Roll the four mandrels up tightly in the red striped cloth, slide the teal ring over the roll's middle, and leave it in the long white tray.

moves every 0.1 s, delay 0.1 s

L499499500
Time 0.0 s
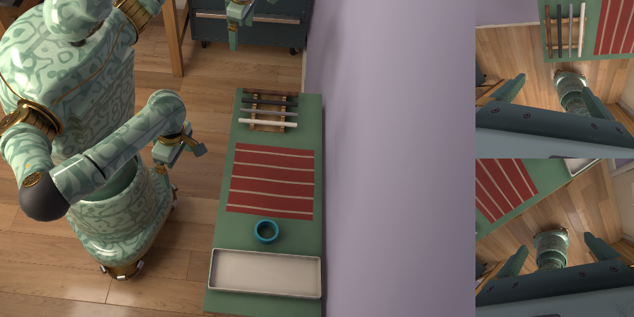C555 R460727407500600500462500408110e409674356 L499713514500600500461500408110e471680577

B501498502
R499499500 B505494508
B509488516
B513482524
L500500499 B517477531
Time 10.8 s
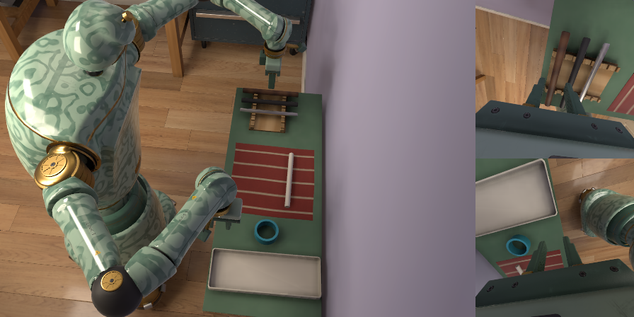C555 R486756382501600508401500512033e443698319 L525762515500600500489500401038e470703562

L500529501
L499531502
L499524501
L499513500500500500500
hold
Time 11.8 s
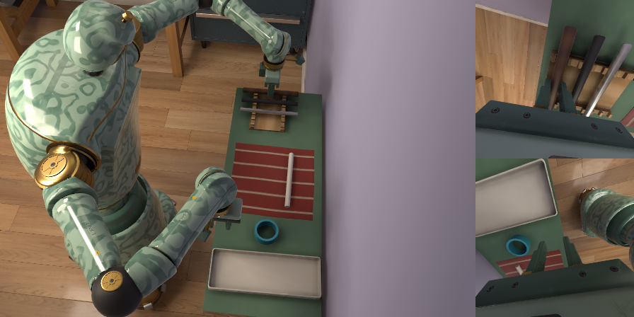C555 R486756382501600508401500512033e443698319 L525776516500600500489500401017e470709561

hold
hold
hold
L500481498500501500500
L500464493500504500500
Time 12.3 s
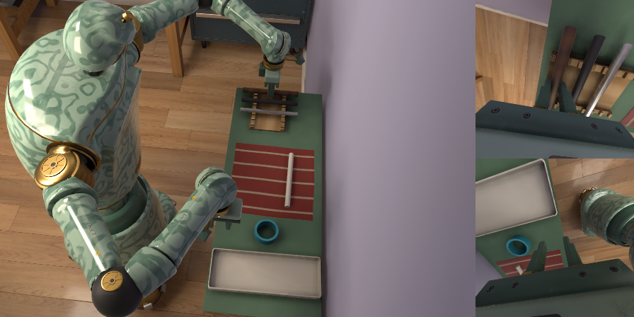C555 R486756382501600508401500512033e443698319 L525775516499600500489500401016e470709561

L501469476500513500500
L502485458500522500500
L502498448500528500500
L502502445500529500500
L502503445500529500500
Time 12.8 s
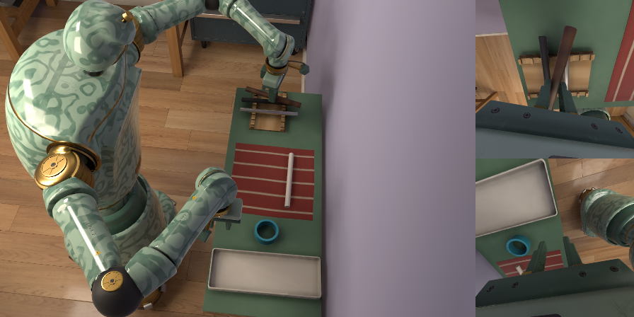C555 R487756382501600508401500512033e443698319 L526765497500600500456500410016e477705554

L501504445500530500500
L501504446499530500500
L502503446499529499500
L502504445499529499500
L502504445499529500500
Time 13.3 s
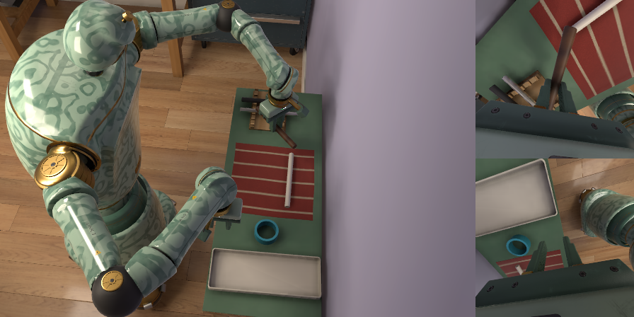C555 R486756382501600508401500512033e443698319 L527767468500600501415500447016e489709532

L502504446500530500500
L502504446500529499500
L502503446499529499500
L501503449499528499500
L501502465499520499500
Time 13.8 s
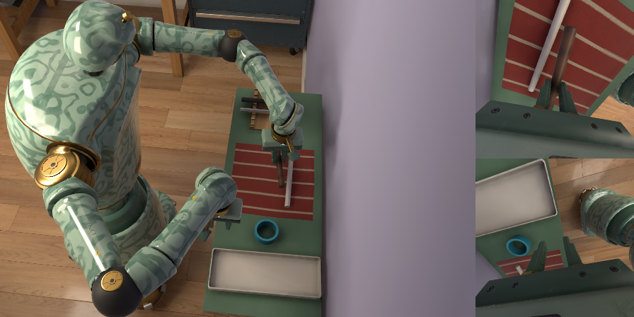C555 R486756382501600508401500512033e443698319 L528769438499600501400499499016e493714505

L500501482499510499500
L501500494
hold
L500500500500500500500
hold
L499501501
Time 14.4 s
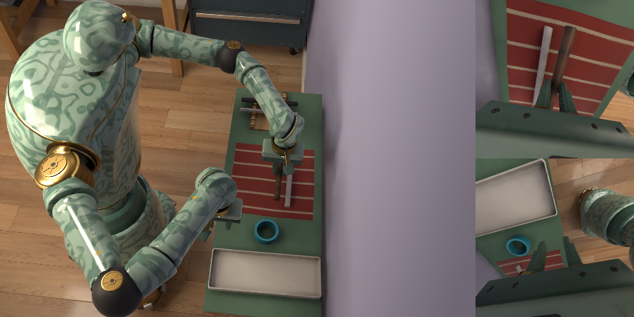C555 R486756382501600508401500512033e443698319 L528770431500600500401500514016e492716494

L499510500
L499520499
L500521499
L500516500500500500515
L499508500500500500505
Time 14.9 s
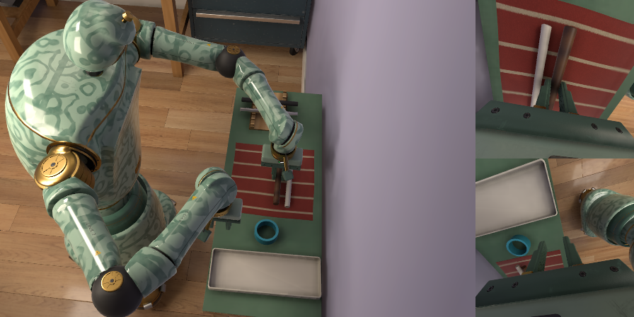C555 R486756382501600508401500512033e443698319 L528778431500600500401500514016e492720493

hold
hold
hold
hold
hold
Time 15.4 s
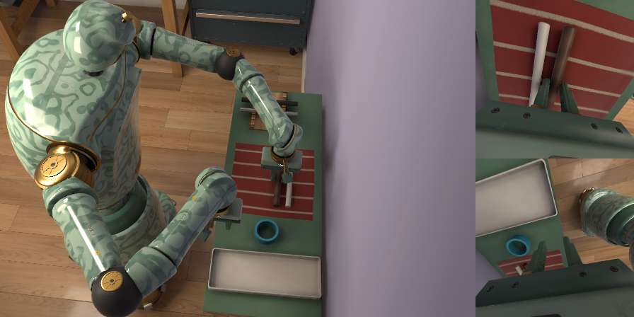C555 R486756382501600508401500512033e443698319 L528779430500600500401500514021e491721493

L500479502500499500500
L499462506500496500503
L498465520500485499500e506474524
L497479536500474500503
L496489546500468501500
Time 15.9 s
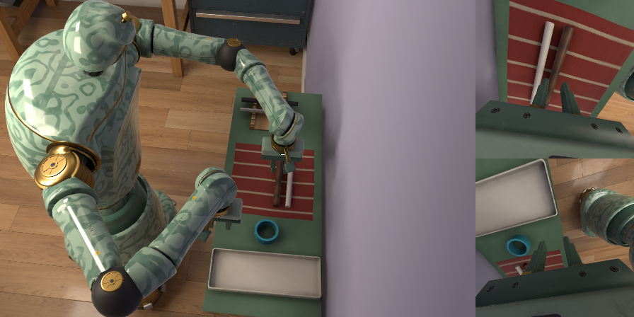C555 R486756382501600508401500512033e442698319 L527767436501600500400501499027e494712503

L495495548500466501503
L495497548500465500500
L495497548500464500500
L495497549501465501500
L495497549501465501505
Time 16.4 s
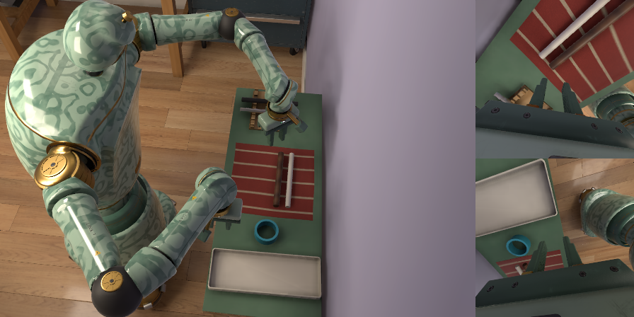C555 R486756382501600508401500512033e442698319 L525765462501600500420501440030e491706528

L495496548500465501500
L495496548500465501500
L495497549500465501500
L495497545500467500500
L496498531501477500500
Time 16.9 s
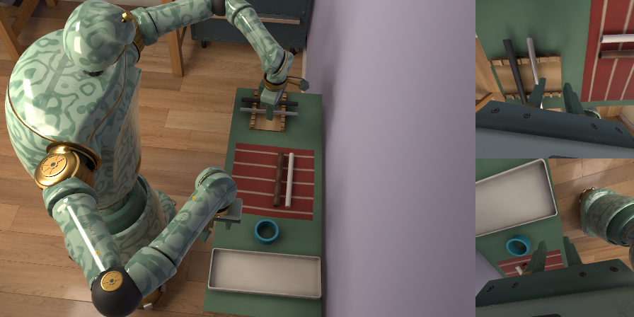C555 R486756382501600508401500512033e442698319 L524763485500600500467500406035e483702545

L498498517501488501503
L499499506500496501500
L499500501500499500500
L499500500
hold
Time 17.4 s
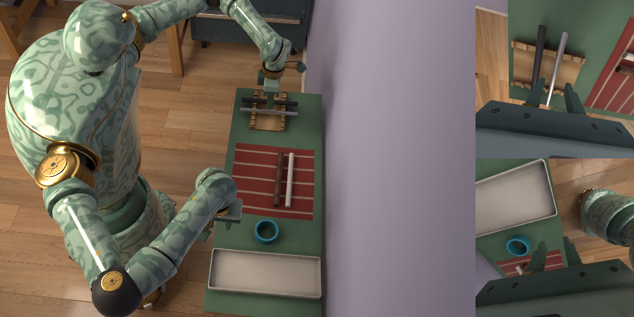C555 R486756382501600508401500512033e442698319 L523763494500600500489500401038e479701551

hold
hold
L499515501
L499529501
L500531501
L500524501
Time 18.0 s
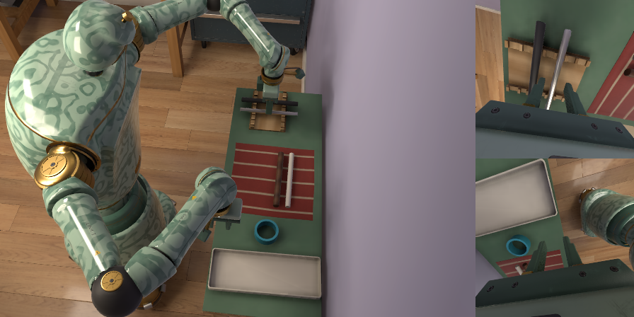C555 R487756382501600508401500512033e443698319 L523772494500600500489500401038e479706551

L499513500
L499504500
hold
L500499500500500500462
hold
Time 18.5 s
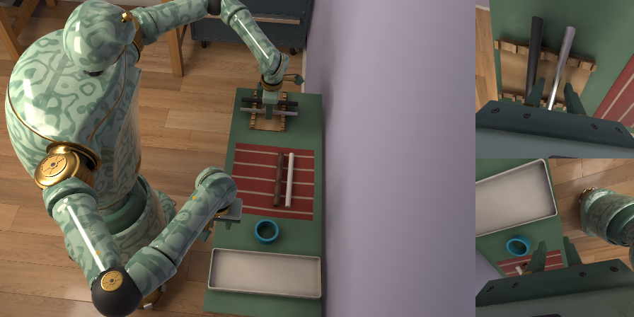C555 R486756382501600508401500512033e443698319 L523776494500600500489500401038e479708550

hold
hold
L499499500
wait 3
L500480498500501500500
L500464493500505500500
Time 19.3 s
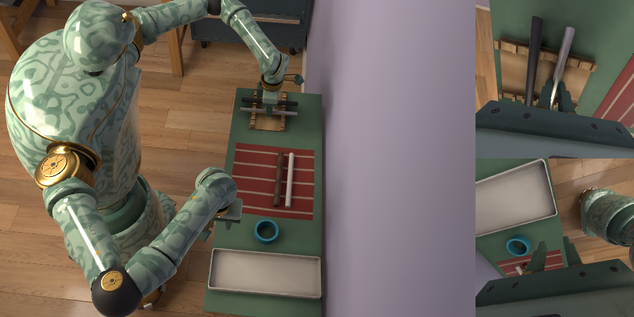C555 R486756382501600508401500512033e443698319 L523775494500600500489500401013e480706550

L499469479500516500500
L498486463500527500500
L498499456500532500500
L497503454500534500500
L497504454500534500500
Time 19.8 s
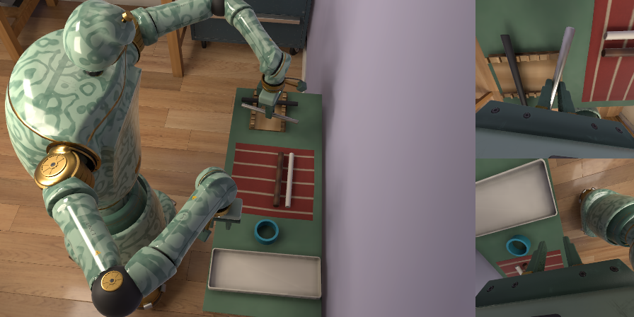C555 R487756382501600508401500512033e443698319 L522766478500600500450500413013e487705538

L497504454499534500500
L498504454499534500500
L498504454499534500500
L497504454500534499500
L497505454500534499500
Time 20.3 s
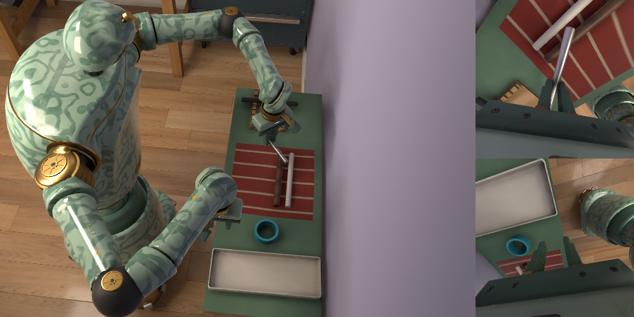C555 R486756382501600508401500512033e443698319 L521768456499600500411499455013e492709522

L497505454499534499500
L498504457499531500500
L499502470500522499500
L499501485500511499500
L499500496499504499500
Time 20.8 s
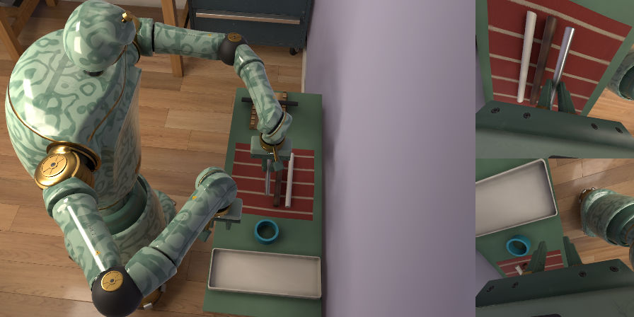C555 R486756382501600508401500512033e443698319 L520770433500600501401500512013e493715500

hold
L500499500
hold
L500501500
L500511500
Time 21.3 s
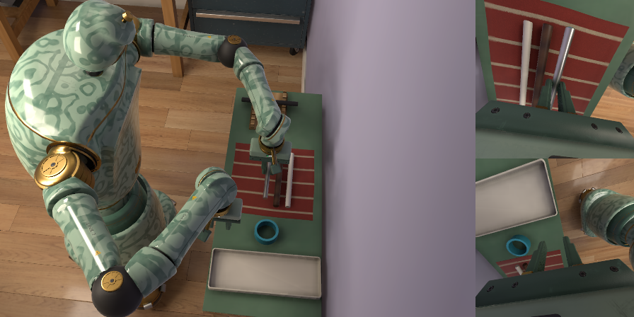C555 R486756382501600508401500512033e443698319 L519771432500600500401500514013e493715500

L499520499
L499520499
L499515500500500500514
L499507500500500500505
L499502500
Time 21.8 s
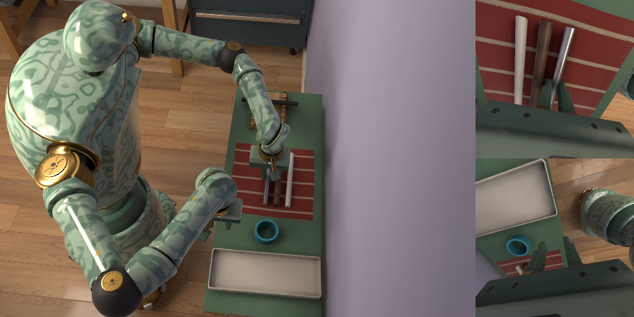C555 R486756382501600508401500512033e443698319 L520779432500600500401500514021e492720499

hold
hold
hold
L499490500
L502482500500500500520
L515485499
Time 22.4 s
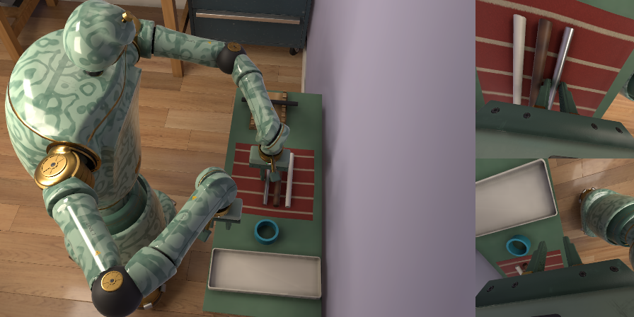C555 R486756382501600508401500512033e443698319 L519778432500600500401500514018e492720499

L527494498500500500540
L521499499500500500540
L508500500500500500540
hold
hold
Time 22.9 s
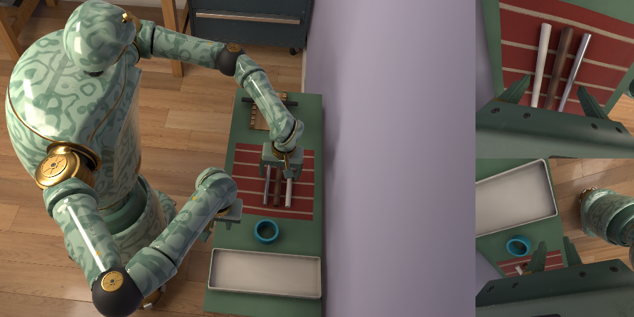C555 R486756382501600508401500512033e443698319 L528774431500600500401499514103e492718494

hold
L499501500
L499505500
L499510500500500500475
L500510500
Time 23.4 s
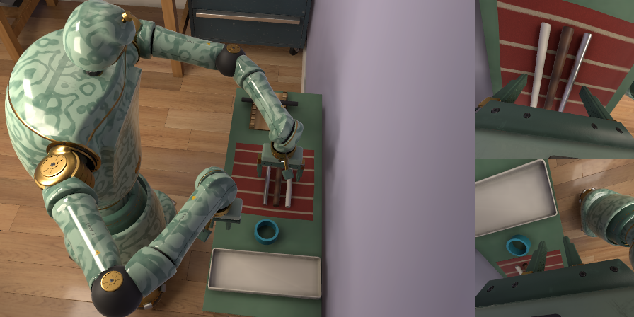C555 R486756382501600508401500512033e443698319 L528776431500600500401500514103e492718494

L500506500
hold
L499500501
hold
L500500500500500500468
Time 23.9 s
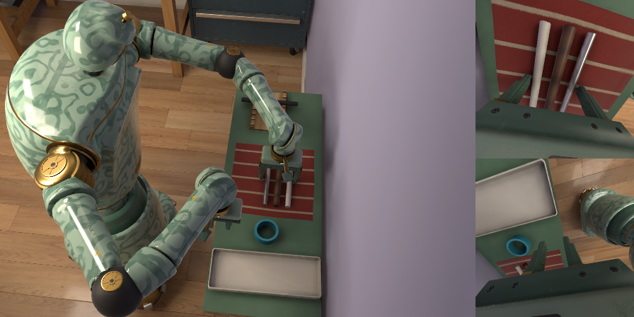C555 R486756382501600508401500512033e443698319 L528779431500600500401500514079e492720494

hold
hold
hold
L499499501500500499491
hold
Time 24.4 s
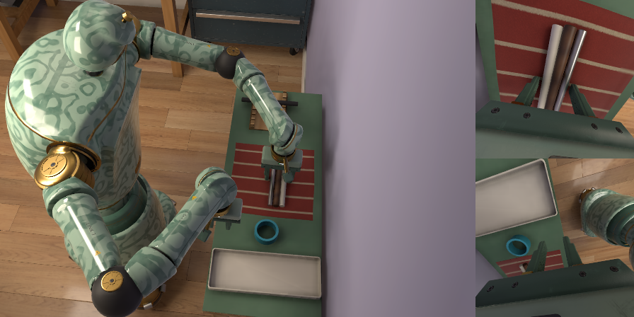C555 R486756382501600508401500512033e443698319 L528779431500600500401500514050e492720494

L500499500500500500500
hold
hold
hold
L499499500500500500508
L499495501
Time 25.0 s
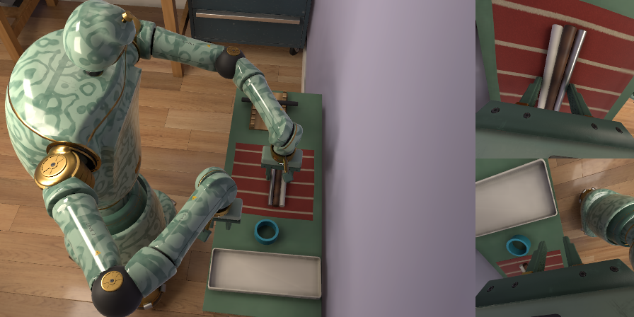C555 R486756382501600508401500512033e443698319 L528779431500600500401500514050e492720494

L499479503500499500500
L499465508500495500497
L498470525500484500500
L497484544500473500497
L497493554500467500500
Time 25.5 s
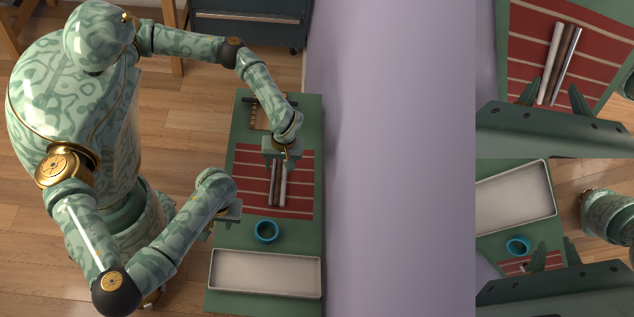C555 R486756382501600508401500512033e442698319 L527768438500600500400500497052e494712506

L497495556500466500496
L496495555500465501500
L495496556500465501497
L496496556501465501500
L496496557501465501496
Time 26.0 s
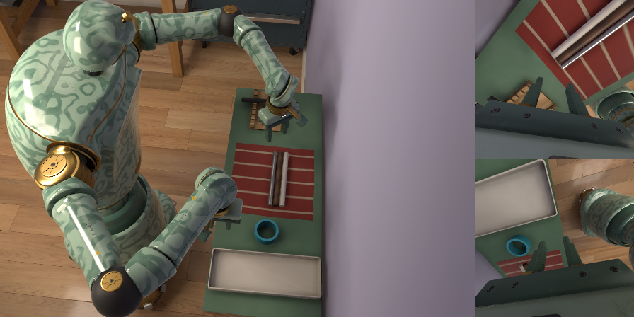C555 R486756382501600508401500512033e442698319 L526765465501600500417501444045e490708528

L496496556500466501500
L496496556500466501497
L496496556500465500500
L496496553501467500500
L497497537501477501500
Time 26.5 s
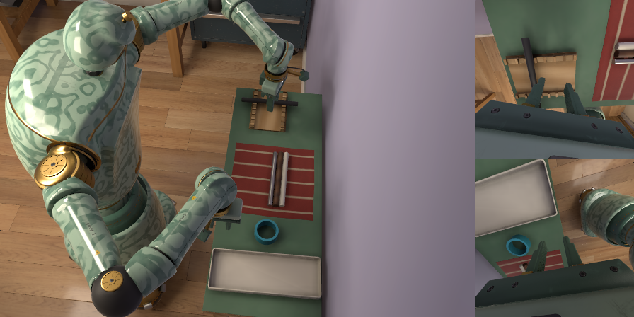C555 R486756382501600508401500512033e442698319 L525763494500600499467500406038e479704551

L498498519500488501500
L499499507
hold
hold
hold
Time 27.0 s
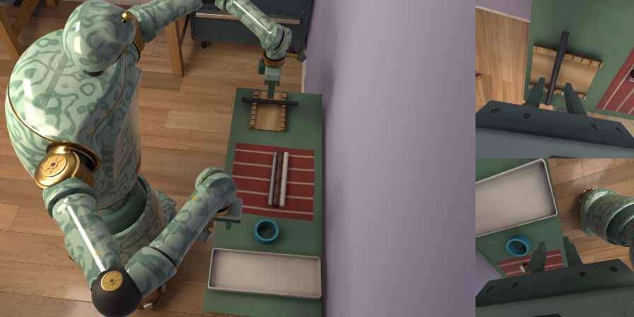C555 R486756382501600508401500512033e443698319 L524762505500600500489500401038e474703557

L499515500
L499530501
L500532501
L500524501
L499513500
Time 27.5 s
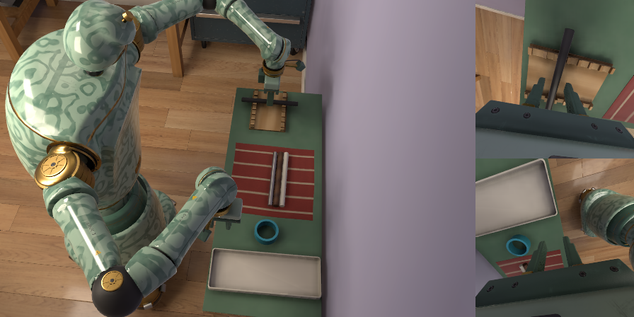C555 R487756382501600508401500512033e443698319 L524773505499600500489500401038e474707557

hold
hold
L499499500500500500461
hold
hold
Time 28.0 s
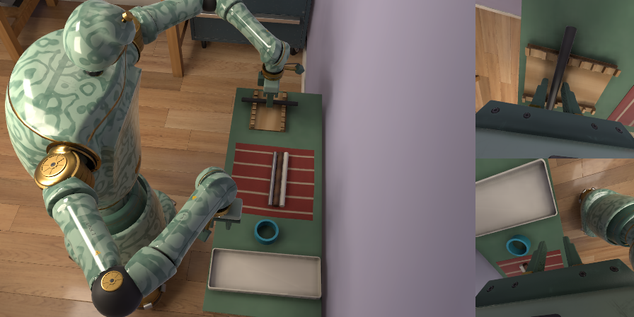C555 R486756382501600508401500512033e443698319 L524776505499600500489500401015e474709557

hold
hold
L500499500
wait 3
L499480498500502499500
L499464493500505499500
L497470476500515500500
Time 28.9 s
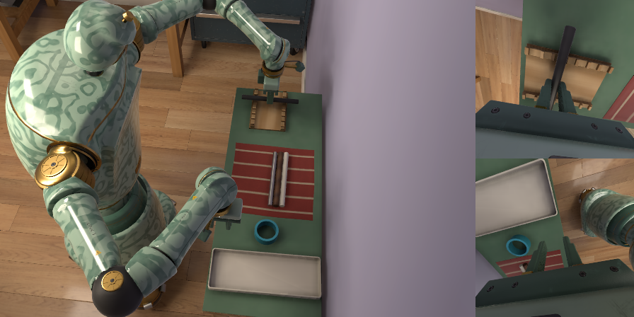C555 R487756382501600508401500512033e443698319 L524770505501600500487500401015e474708557

L495486457501526501500
L495498447501533501500
L494503445500534500500
L493505445499534500500
L494504445499534500500
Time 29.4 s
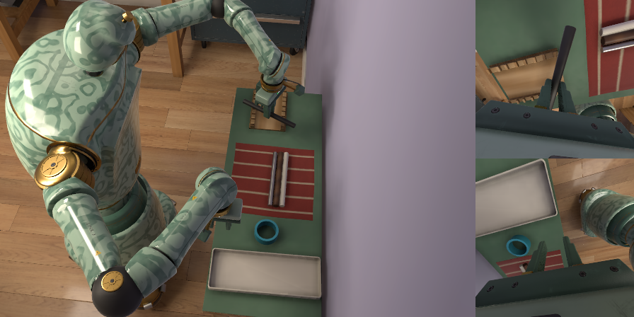C555 R486756382501600508401500512033e443698319 L521766481500600501439501420015e483706545

L494504446499534500500
L494504446499534500500
L494505446499534499500
L494504445499534499500
L494504446500534500500
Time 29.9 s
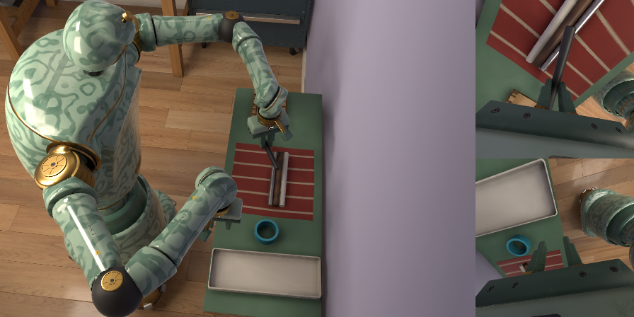C555 R486756382501600508401500512033e443698319 L518769452500600500404500473015e492711522

L494504449500532500500
L495503465499522499500
L498501482499511499500
L500500494499504499500
hold
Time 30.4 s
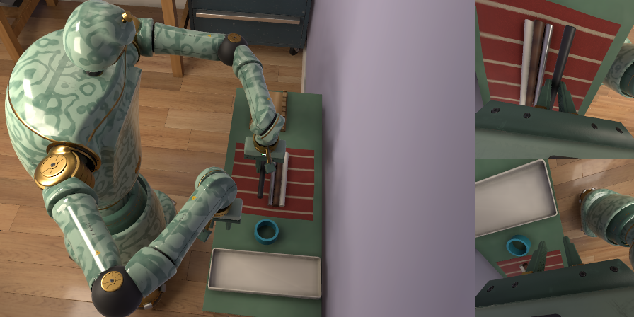C555 R486756382501600508401500512033e443698319 L516770433500600500401500513015e493715502

hold
L499499501
hold
L500501500
L500511499
L499521499
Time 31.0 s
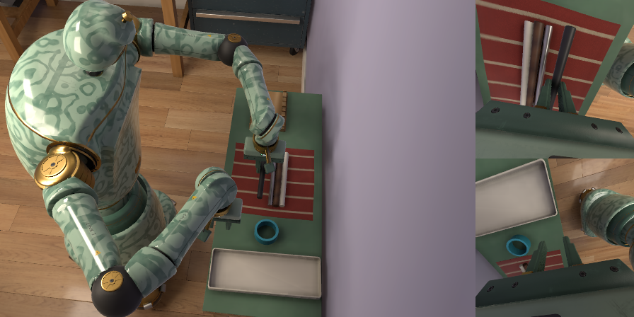C555 R486756382501600508401500512033e442698319 L516771432500600500401500513015e493716501

L499520499
L499515500500500500515
L499507500500500500505
L499502500
hold
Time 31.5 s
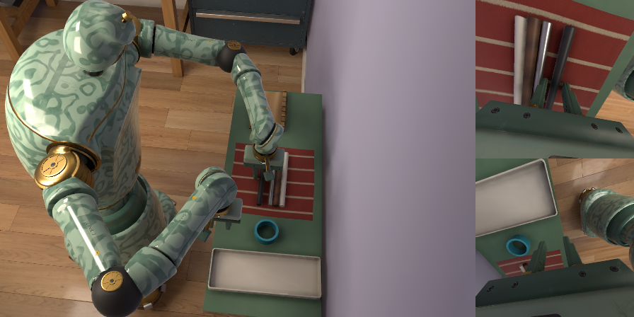C555 R486756382501600508401500512033e443698319 L515779432500600500401500513020e492721501

hold
hold
L500490501
L503482500500500500521
L515485499
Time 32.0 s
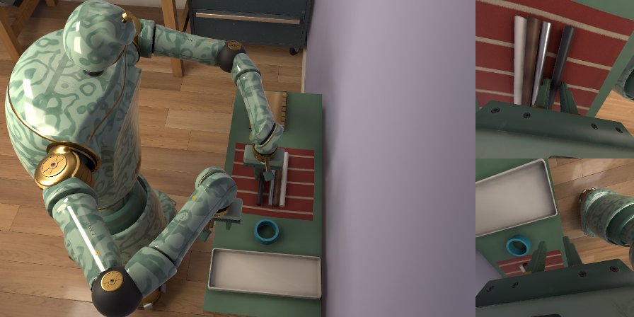C555 R486756382501600508401500512033e443698319 L516778432500600500401500514020e492720501

L526494498500500500540
L521499499500500500540
L508500500500500500537
hold
L499500500
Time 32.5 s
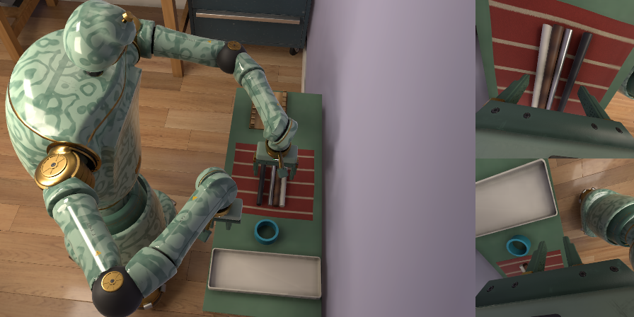C555 R486756382501600508401500512033e443698319 L524774432500600500401499513102e492718497

L500506500
L500511500500500500478
L499510500
L499505500
L499502500
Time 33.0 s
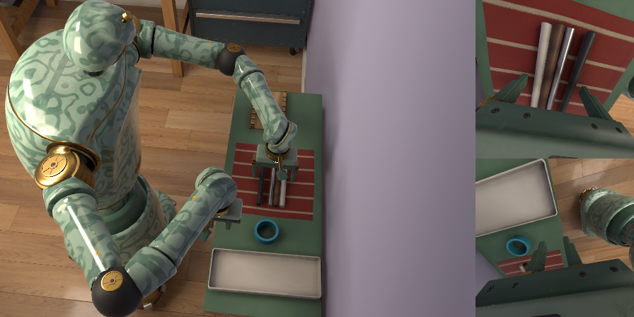C555 R486756382501600508401500512033e443698319 L524778432500600500401500513102e492720496

hold
hold
L500499500500500499477
hold
L499500501500500500500
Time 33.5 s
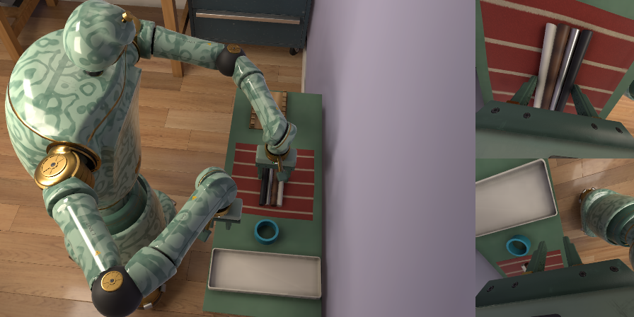C555 R486756382501600508401500512033e443698319 L524778431500600500401500513067e492720497

L499500501
L500499500500500500493
L500499500
hold
hold
